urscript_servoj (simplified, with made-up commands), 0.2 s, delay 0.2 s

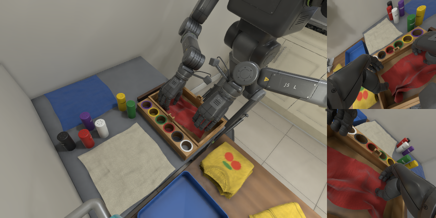R joints 27 5 -56 89 -2 -75 49, 436 46 25, -2 0 -100, 99 17 -2, 30, tips 15 25 124, 21 69 125, 4 70 125, -13 68 122, -28 70 109. L joints 57 56 -85 118 36 -68 85, 401 201 100, -14 -15 -98, -97 -17 17, 46, tips 15 -16 124, 21 -77 126, 4 -77 126, -12 -78 122, -28 -79 109. Torso joints 397. Base. Camera 755 425 608, -37 -50 -78, -86 50 8
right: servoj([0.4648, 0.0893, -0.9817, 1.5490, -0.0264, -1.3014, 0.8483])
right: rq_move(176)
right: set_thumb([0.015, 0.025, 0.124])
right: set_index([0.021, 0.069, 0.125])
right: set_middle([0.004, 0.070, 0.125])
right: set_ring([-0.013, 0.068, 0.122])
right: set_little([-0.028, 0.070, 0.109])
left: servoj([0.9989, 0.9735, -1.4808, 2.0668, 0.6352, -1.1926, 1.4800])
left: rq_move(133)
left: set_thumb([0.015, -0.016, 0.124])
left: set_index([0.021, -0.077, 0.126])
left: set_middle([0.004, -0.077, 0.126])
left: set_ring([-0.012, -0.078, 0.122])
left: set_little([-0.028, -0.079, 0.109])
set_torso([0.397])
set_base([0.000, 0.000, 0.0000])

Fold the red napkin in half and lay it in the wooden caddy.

right: servoj([0.4629, 0.0888, -0.9827, 1.5398, -0.0216, -1.3004, 0.8468])
right: rq_move(208)
right: set_thumb([0.015, 0.026, 0.124])
right: set_middle([0.004, 0.068, 0.126])
right: set_ring([-0.013, 0.069, 0.122])
right: set_little([-0.028, 0.071, 0.109])
left: set_ring([-0.012, -0.077, 0.122])
set_base([0.000, 0.000, -0.0003])
